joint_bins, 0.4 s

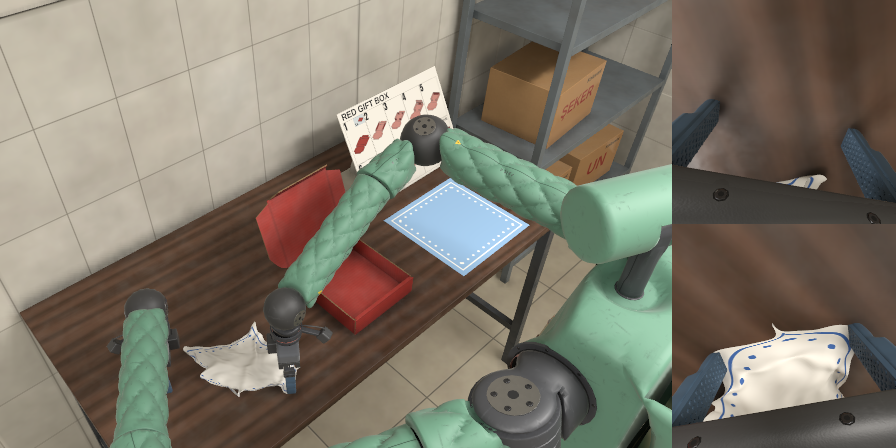R joints 97 -2 -111 98 -87 68 -134, 587 285 13, 0 0 -100, -79 61 0, 107. L joints 76 64 -85 95 83 -82 -89, 787 490 12, 0 -1 -100, 86 -51 1, 107. Torso joints 609. Base. Camera -81 777 1214, 53 -51 -68, -70 -72 0

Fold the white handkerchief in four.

128 129 128 129 127 127 129 251 128 128 128 126 129 128 125 249 128 128 128 128
